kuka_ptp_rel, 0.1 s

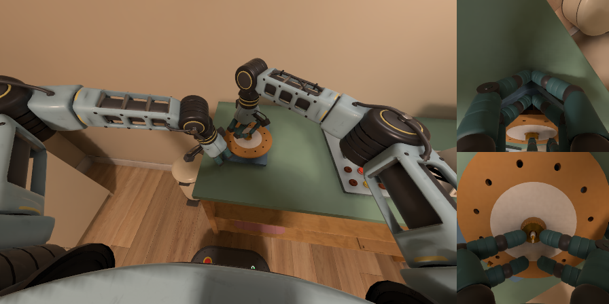R joints 88 9 -85 67 86 -94 -76, 532 -11 42, -1 0 -100, -69 73 0, 13, tips 19 -14 109, 19 15 109, -19 13 108, -19 -13 108. L joints 103 41 -107 120 -95 64 123, 433 66 24, 20 -21 -96, 72 69 0, 0, tips 18 5 130, 19 -8 131, -19 -7 129, -19 6 129. Torso joints 567. Base. Camera 126 8 459, 60 6 -80, 11 -99 0

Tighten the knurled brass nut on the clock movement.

R: PTP_REL {A1 -0.39, A2 0.76, A3 0.55, A4 0.76, A5 -0.63, A6 -0.20, A7 12.39}
R: GRIP(9.9)
